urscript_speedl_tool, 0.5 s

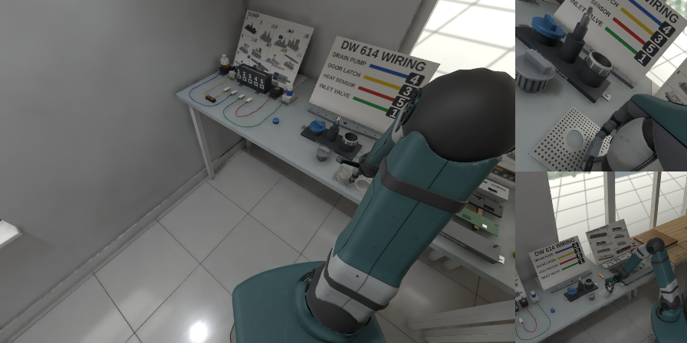R 350 638 483, -8 99 6, 60 0 80, 14, tips 15 26 125, 15 68 126, 6 43 74. Base. Camera 657, 0 78 62, 100 0 0

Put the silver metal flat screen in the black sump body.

speedl(in_tool([0.029, 0.017, -0.122, -0.22, 0.00, -0.10]), a=5)
rq_move(255)
set_thumb([0.002, 0.015, -0.003])
set_index([0.003, -0.014, -0.003])
set_middle([0.000, 0.000, -0.007])
set_base([0.000, 0.000, 0.000])
